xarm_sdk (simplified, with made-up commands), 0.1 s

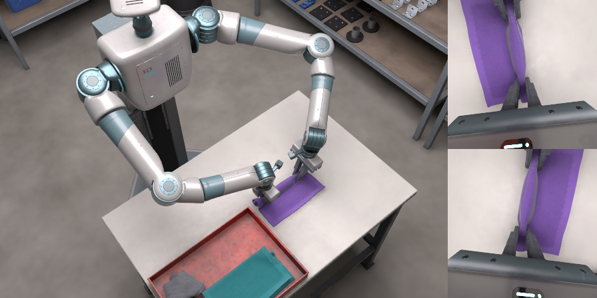R 572 112 19, -10 14 -99, 99 0 -10, 20. L 574 284 18, -10 -14 -99, -100 3 10, 17. Base. Camera 1256 -506 1690, -48 31 -82, 61 79 -6
right.set_servo_cartesian([571.8, 112.3, 19.0, -174.2, -8.1, 89.4])
right.set_gripper_position(133)
left.set_servo_cartesian([574.4, 284.2, 18.1, 174.5, -8.2, -90.7])
left.set_gripper_position(113)
base.move(0.0, 0.0, 0.0)

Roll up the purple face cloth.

right.set_servo_cartesian([568.6, 111.7, 21.4, -175.0, -7.9, 89.6])
right.set_gripper_position(118)
left.set_servo_cartesian([571.0, 285.0, 21.4, 174.9, -8.2, -90.5])
left.set_gripper_position(98)
